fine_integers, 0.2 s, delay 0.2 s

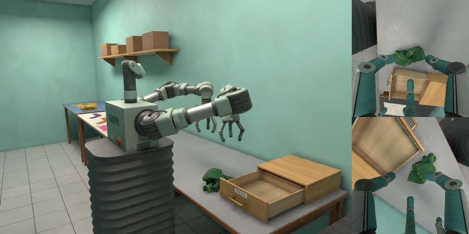R 478 -235 310, 7 0 -100, -34 94 -3, 73, tips 0 -45 147, 38 22 147, -38 22 147. L 488 -16 309, 1 0 -100, 74 67 0, 73, tips 0 45 147, 39 -22 147, -39 -22 147. Base. Camera -449 -1204 691, 51 84 -20, 85 -52 -3
47850,-23451,31044,-5327,30262,-255,7294,0,-4484,14672,3848,2224,14694,-3818,2213,14662,48838,-1616,30940,12786,28633,-2,7310,0,4461,14671,3864,-2220,14656,-3854,-2219,14673,0,0,0

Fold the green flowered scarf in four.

48186,-23432,30152,-5973,30198,288,7149,0,-4384,14672,3748,2124,14694,-3718,2113,14662,48908,-1174,30814,12792,28636,31,7366,0,4468,14675,3897,-2297,14660,-3884,-2218,14678,0,0,0
